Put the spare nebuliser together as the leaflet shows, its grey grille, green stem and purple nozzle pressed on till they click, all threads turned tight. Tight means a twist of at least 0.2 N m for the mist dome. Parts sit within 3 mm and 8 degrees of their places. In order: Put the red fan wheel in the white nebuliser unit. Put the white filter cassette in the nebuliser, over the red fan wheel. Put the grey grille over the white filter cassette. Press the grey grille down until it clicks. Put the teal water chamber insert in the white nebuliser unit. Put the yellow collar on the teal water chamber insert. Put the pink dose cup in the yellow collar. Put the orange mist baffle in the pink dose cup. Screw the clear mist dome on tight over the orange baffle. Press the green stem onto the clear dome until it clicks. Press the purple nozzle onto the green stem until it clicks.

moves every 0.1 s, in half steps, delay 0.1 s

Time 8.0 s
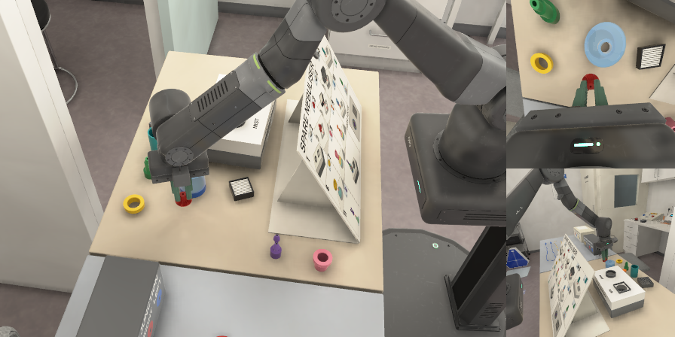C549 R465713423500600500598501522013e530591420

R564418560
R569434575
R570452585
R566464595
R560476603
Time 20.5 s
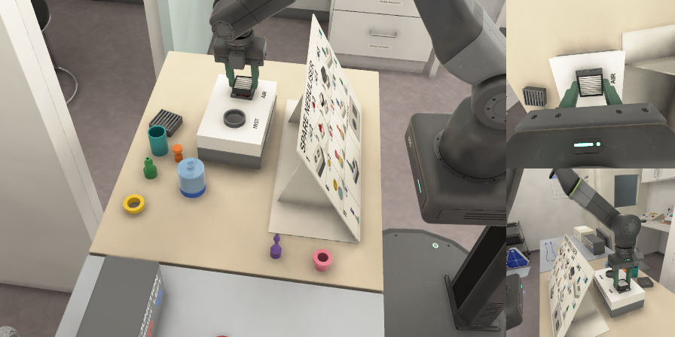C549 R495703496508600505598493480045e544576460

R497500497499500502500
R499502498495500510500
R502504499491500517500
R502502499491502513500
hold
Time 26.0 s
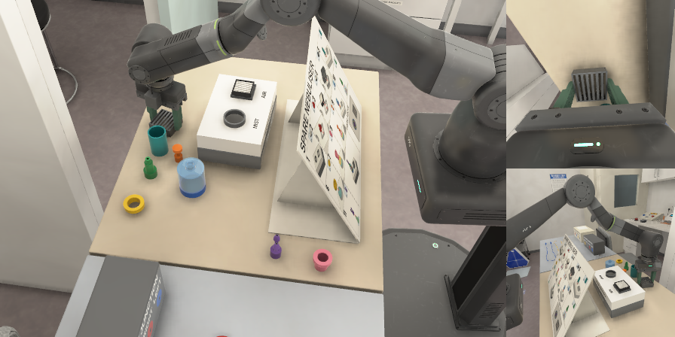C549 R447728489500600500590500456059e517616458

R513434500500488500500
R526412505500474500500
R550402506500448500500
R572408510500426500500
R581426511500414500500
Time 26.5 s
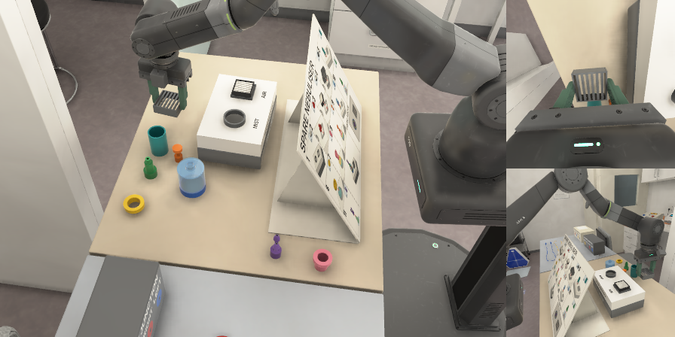C549 R453710489500600500597500478059e524600458

R583446512499410498500
R583462512499410498500
R584472510499408498500
R585482512502408499500
R583492512502410499500
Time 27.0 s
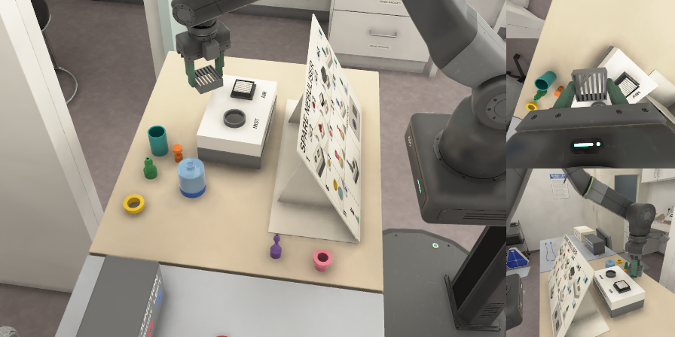C549 R476695493500600499581501559059e540579459

R576506510499418498500
R565516508499430498500
R543522506500452500500
R524522503500474500500
R511514501500488500500
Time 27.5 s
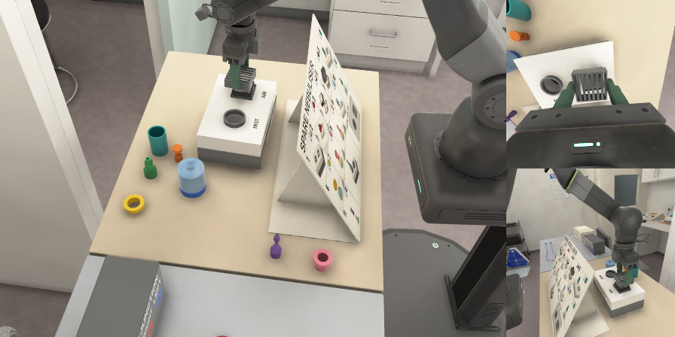C549 R494698496500600500525500597059e548573461

hold
hold
R501498498
R501500498502500499500
R499510496508500491500
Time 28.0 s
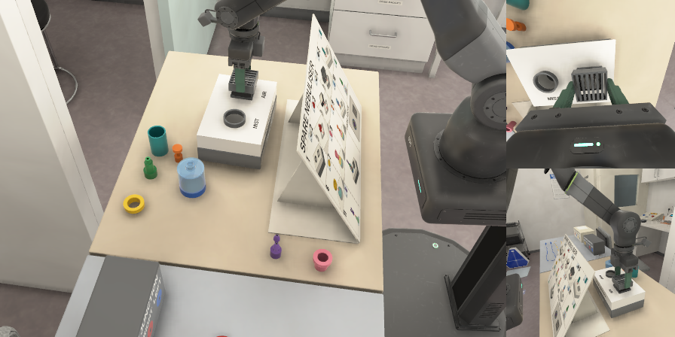C549 R495700496500600500519500598059e548573462

R497518497512502484500
R499516496
R501510498503500497500
R507502502
R507500502498500501500
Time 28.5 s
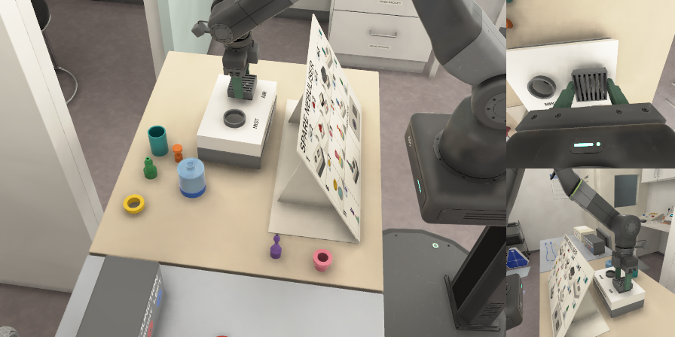C549 R495704496508600506520493598059e543577460

R505502503492500509500
R504504501490500516500
R504502501493500512500
hold
hold
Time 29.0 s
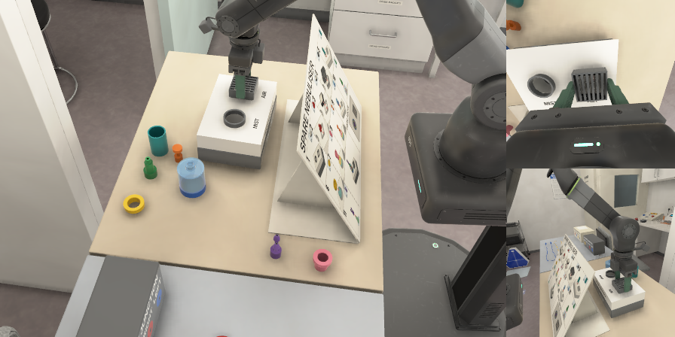C549 R495705496499600500520501598059e545575462

R502502499
R499504498502500499511
R499504498
R501500498500500500500
hold
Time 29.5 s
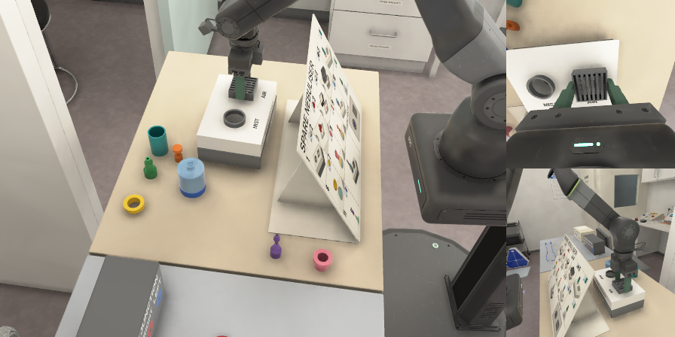C549 R495705496500600500520500598059e545576462

hold
hold
R502496499
R502488499
R502480499
R502474499
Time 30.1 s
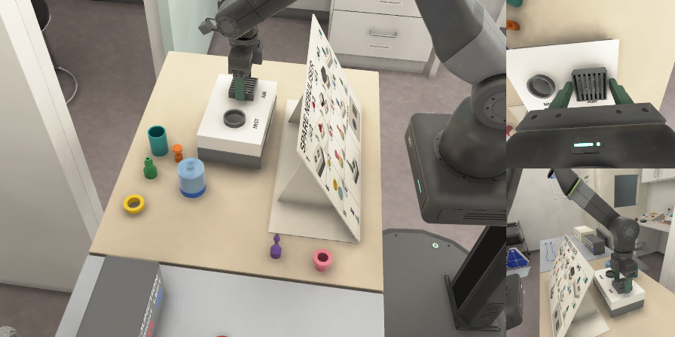C549 R495705496500600500520500598070e545575462

R503476497500500500474
R503486497
hold
hold
hold
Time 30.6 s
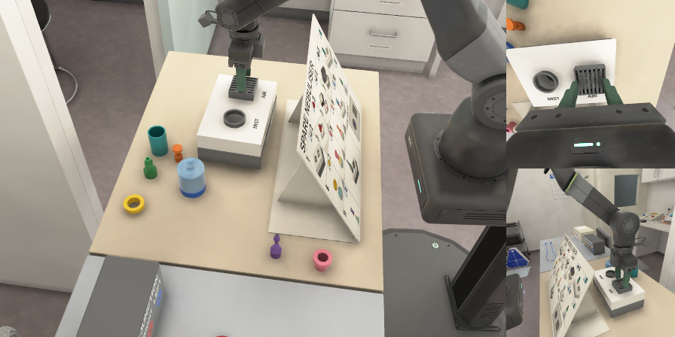C549 R495700496500600500520500598044e548573461

R502506499
R502512499
R502510499
hold
hold
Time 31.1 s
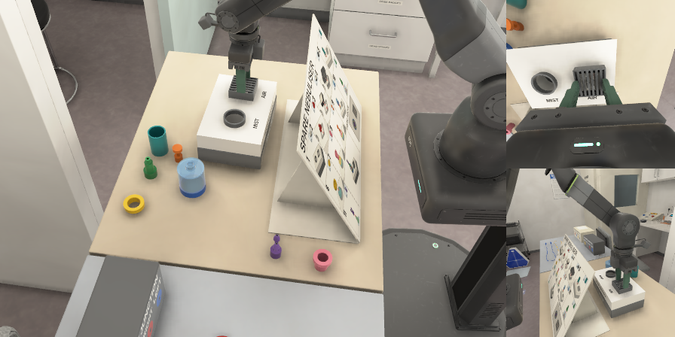C549 R495702496500600500520500598044e547574462

R502510499
R502518499
R502526499
R502530499
R502532499
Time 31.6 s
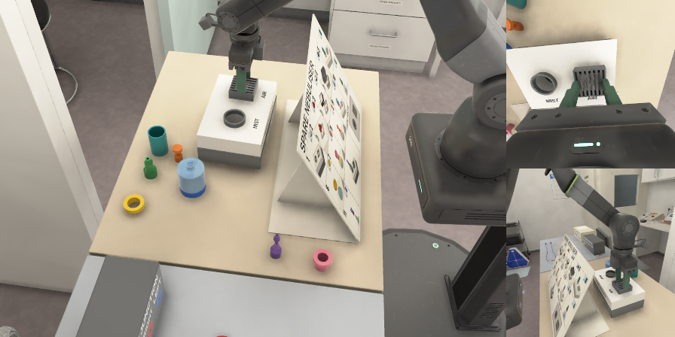C549 R495702496499600500520500598044e546574462

hold
hold
R502518499
R499500498
R486466489500498500500
R466436479500492500500
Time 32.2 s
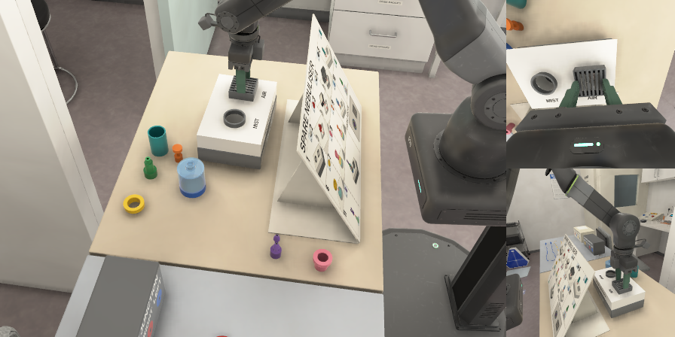C549 R495701496500600500520500598044e547574462

R436446461500484500500
R406478445500478500518
R392508439500476500500
R392526439500476500500
R396540439501476502500
